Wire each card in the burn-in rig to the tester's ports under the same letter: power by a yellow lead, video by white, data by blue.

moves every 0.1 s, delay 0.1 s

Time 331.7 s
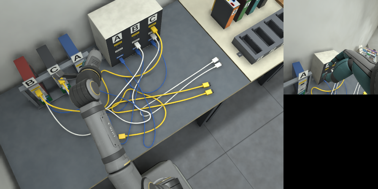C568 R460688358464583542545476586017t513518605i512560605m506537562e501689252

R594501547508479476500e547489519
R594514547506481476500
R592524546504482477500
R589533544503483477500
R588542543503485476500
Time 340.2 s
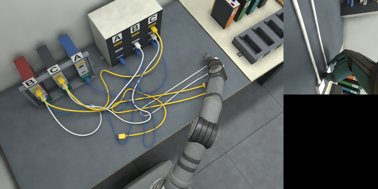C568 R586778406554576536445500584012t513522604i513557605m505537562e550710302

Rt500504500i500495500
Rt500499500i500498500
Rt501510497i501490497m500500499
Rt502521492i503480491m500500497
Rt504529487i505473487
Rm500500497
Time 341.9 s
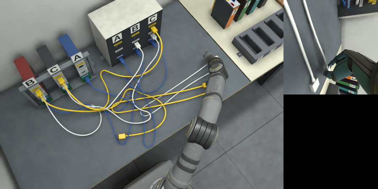C568 R585773406553576536444500583006t513526604i513552605m505538554e549708301

R484438495499488501500
R482434494499486501500
R481433494500484500500
R480434493500483500500
R476441492500483500500
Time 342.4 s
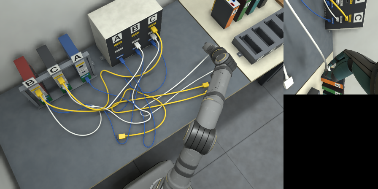C568 R578748404546577545430500572006t513526604i513552605m505538553e545701295

R470451491499484501500
R460466488499484501500
R450479486499484501500
R442490483500483501500
R436495482500483501500
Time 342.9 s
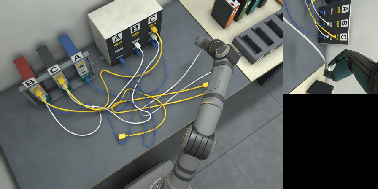C568 R564732400534578553416500554006t513526604i513552605m505538553e543697291

R434498481500483501500
R433500481499483500500
R432500481499483500500
R432500481499483500500
R432499481499483501500
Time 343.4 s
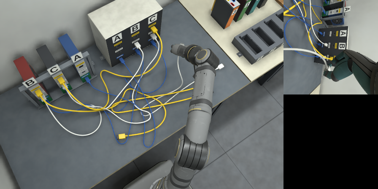C568 R537731392521578559406499533006t512526604i513552605m505538553e536691282

R433500481499483501500
R433500481499483501500
R433500482499483500500
R433499482499483500500
R433500482499483500500
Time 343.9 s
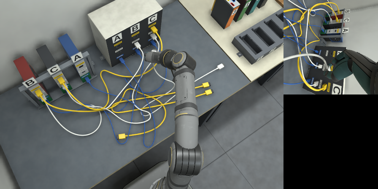C568 R510731385506578562401499511006t512526604i513552605m505538553e531688278

R433499481499483501500
R433499481499483501500
R433499481499483501500
R433500482499483500500
R433500482499483500500
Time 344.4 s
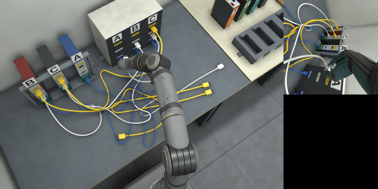C568 R482731377491579561401499487006t512526604i513552605m505538553e527688278

R434501482499483500500
R438505483500483501500
R444512485500483501500
R454524488500484500500
R463536491499484500500
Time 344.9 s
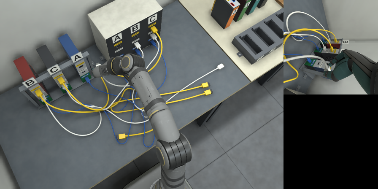C568 R457733370478579556406499465006t512526604i513552605m505538553e523690283

R472546495499486500500
R478550499499488500500
R482544503500491500500
R486535506500494500500
R490522508
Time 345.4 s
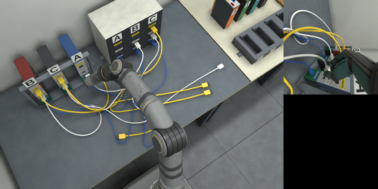C568 R446751369468580551414499449006t512526604i513552605m505538553e521696293

R493513507
R496505505
hold
hold
Rt505527488
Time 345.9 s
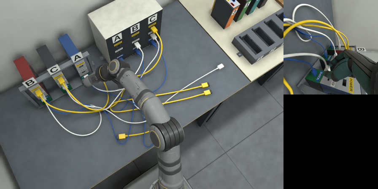C568 R443755371468580550415499448006t512526604i513552605m505538553e520700298

hold
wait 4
R501500500
hold
hold
hold
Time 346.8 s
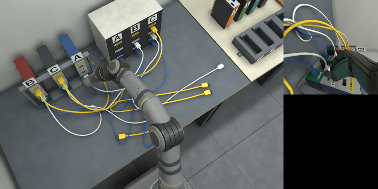C568 R444755371468580550415499448006t514526604i513552605m505538553e520700298

R499499503
R498500504500499501500
R497500506
R497501506501499501500
R497500506
R497500505
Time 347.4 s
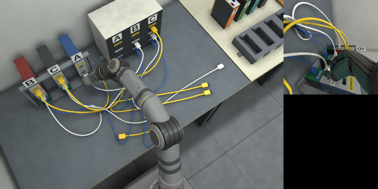C568 R443755372466580550415498447006t514526604i513552605m505538553e519701299

R497499505
R497500505
R498500505
R498500504t503527488
R499500504
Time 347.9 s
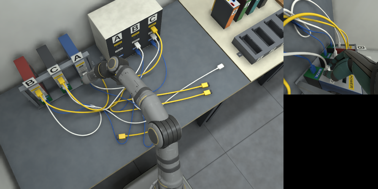C568 R442755374466579551415498447006t514526604i513552605m505538553e518703301

hold
hold
hold
Rt501527488
R500500503t502532484i506469484
R500501504t502533482i506468482
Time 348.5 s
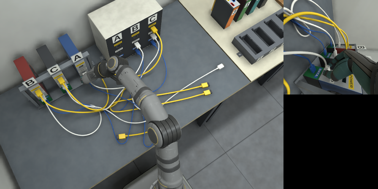C568 R441755374466579551416498447006t514526604i513552605m505538553e518703301

R500501506
R499502507t503533483
R499501509
R499500509
R499499510
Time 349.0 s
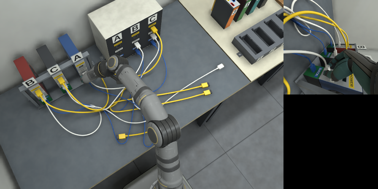C568 R441755375466579551416498446006t513527604i514553605m505538553e518704302

R498499509
R498500509
R498502508
R499504508
R499506507
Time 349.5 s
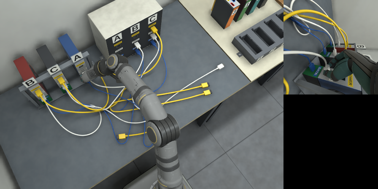C568 R441755376466580550416498446006t514527604i514553605m505538553e517705303

R499506507
hold
R500502506
R500501507
R501500506
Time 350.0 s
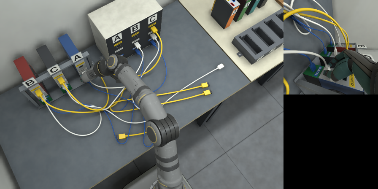C568 R441756376466579550416498446006t514527604i514553605m505538553e517705303

R501500505
R501500502
R501500500
R501500498
hold
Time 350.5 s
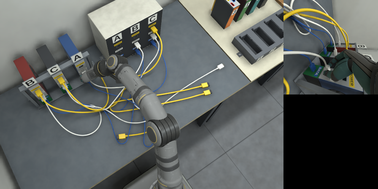C568 R441756376466579551416498446006t513527604i514553605m505538553e517705302

R501499499
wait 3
Rt504526489i504474488
Rt501509497i501491497
Rt500499500i500501500
R501499500t500499500i500501500
Rt500498500i500501500
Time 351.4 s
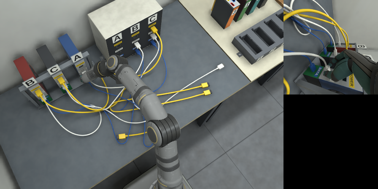C568 R441755375466579551415498447008t512526604i513554605m505538553e518704302

Rt500498500i500501500
Rt500494500i500505500m500500501
Ri500506500m500499505
Ri500504500m500500505
Ri499500500m500500505
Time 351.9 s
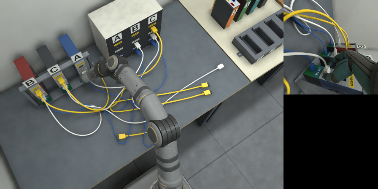C568 R441755375466579551415498447016t512520604i513560605m505537555e518704302

R500499500m500500505
R502496497
R504491494m500500502
R508484488m500500501
R512476483m500500501
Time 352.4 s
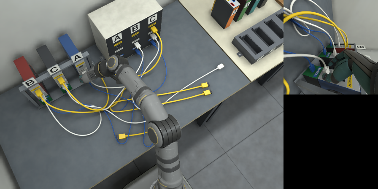C568 R442754374466579551415498447017t512519604i512559605m505537561e518703301

R515467479
R516459477
R515456478
R513457480
R510465485
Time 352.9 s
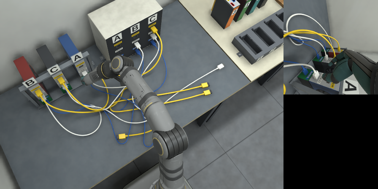C568 R447740366466579551415498447017t512519604i512559605m506537562e522695291

R507474491
R504485495
hold
hold
hold
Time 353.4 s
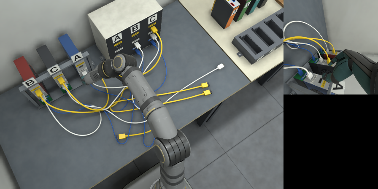C568 R450731363466579551415498447017t512519604i512559605m506537562e522691286

hold
B500496500
B499483499
B497467498
B496456498
B497455498
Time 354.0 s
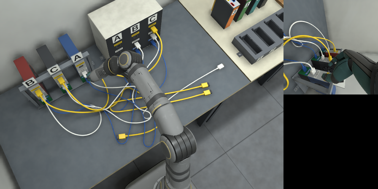C568 R457732367467579551415498447017t512519604i512559605m506537562e528691289

B498465499
B499482499
R497500499
hold
hold
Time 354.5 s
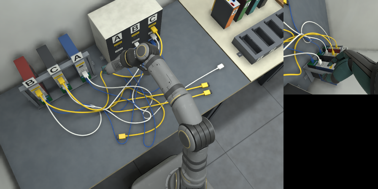C568 R468732373467579551415498447017t512519604i512559605m506537562e540691296

hold
hold
hold
R505500501
R512500502500501500500
R524500504500504500500
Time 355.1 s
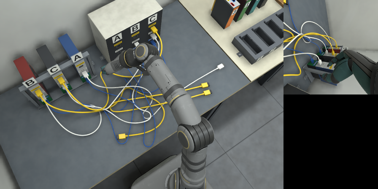C568 R468732373467579551415498447017t512519604i512559605m506537562e540691296

R536500506500508500500
R549500508500514500500
R558500509500518500500
R565500510501521500500
R567500510501522500500
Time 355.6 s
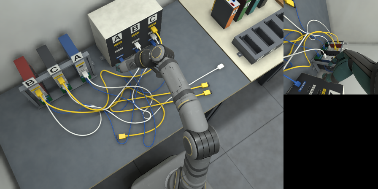C568 R485732376475579556408498461017t512519604i512559605m506537562e543688289

R568500510501523499500
R568499511500524499500
R568500511500524499500
R567500511500524500500
R567500511500524500500
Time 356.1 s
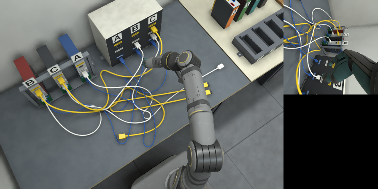C568 R512732380494578562400499492017t512519604i512559605m506537562e544685279

R567500511500524499500
R568500512501524499500
R567500512501524499500
R568500512501524499500
R567500512500524499500
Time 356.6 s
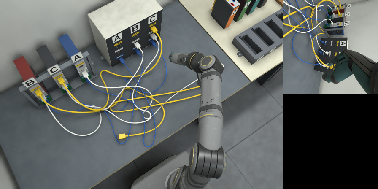C568 R540732385515578561403499525017t512519604i512559605m506537562e545685276

R567500512500523499500
R564502512500523499500
R559510511501523499500
R551519510501523499500
R540534508501523499500
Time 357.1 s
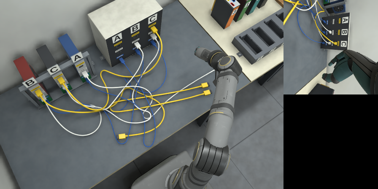C568 R566733389534578553416500554017t512519604i512559605m506537562e548685278

R531546507500523499500
R524556505500523499500
R520560505500522499500
R516557504500520499500
R514551503500516499500
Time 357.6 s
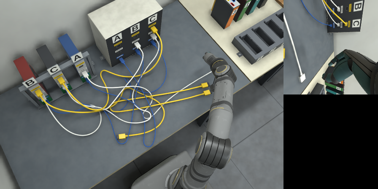C568 R579752391549577541436500577017t512519604i512559605m506537562e551687283

R510538502500511499500
R507525501
R503513500500503500500
hold
hold
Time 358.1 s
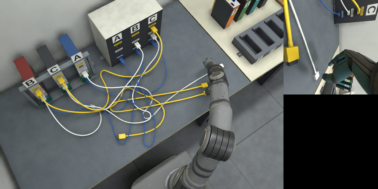C568 R582765392554577534447500585017t512519604i512559605m506537562e555689289

hold
hold
hold
R499500501
R499500502
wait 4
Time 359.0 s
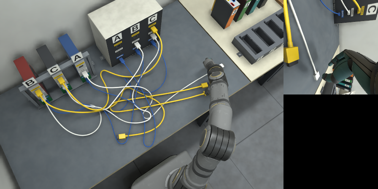C568 R582765392554577534447500585017t512519604i512559605m506537562e555689289

R504506503500501500500
R509512505
R515521509500502500500
R519527512500502500500
R519527512500502500500
R517524511
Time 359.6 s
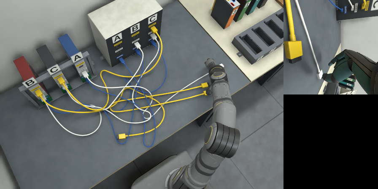C568 R586771394555577533448500586017t512519604i512559605m506537562e561692292

R513517508
R508512506
R505506504
hold
hold
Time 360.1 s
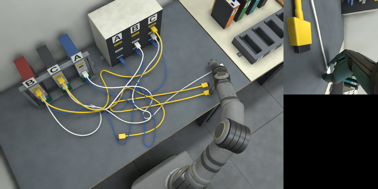C568 R591778397555577532449500586017t512519604i512559605m506537562e569698296

Rt500502500i500497500
Rt500504500i500494500
hold
Rt501504501i501494500
Rt501503501i501493500
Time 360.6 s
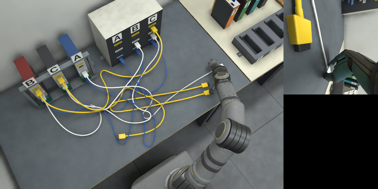C568 R591778397555577533449500586012t512522604i512555606m506537562e569698296

Rt500504500
Rt500502499i500497499
Rt501512496i502487495m500499499
Rt502523492i504477490m500500497
Rt504529487i506471485
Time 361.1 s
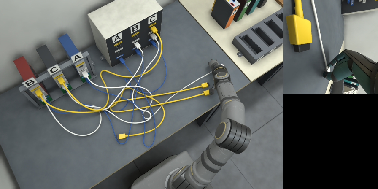C568 R591778397555577533449500586008t512524604i513552605m506537561e569698296

Rm500500497
R499502500500500500500t504528488m500500497
hold
Rt503521492i504478490m500500497
R500500500t503523491i504477489
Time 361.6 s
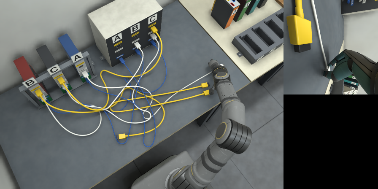C568 R591778397555577533449500586006t512525604i513551605m506537557e570698296

Rt504525490i505474488m500500498
Rt504528488i505471486m500500498
Rm500500498
R499499500
R499496501t504525490i505474488m500501498
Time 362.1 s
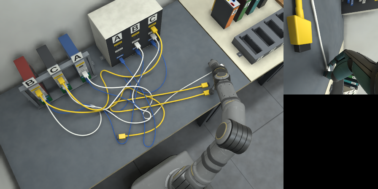C568 R591778397555577533449500586006t512525604i513551606m506537554e570698296

R494490502500498500500t503523491i504477489
R488481503500494500500t503515495i503484494
R478471505500489500500t502513496i502486495
R468463506500484500500
R459457507500480500500
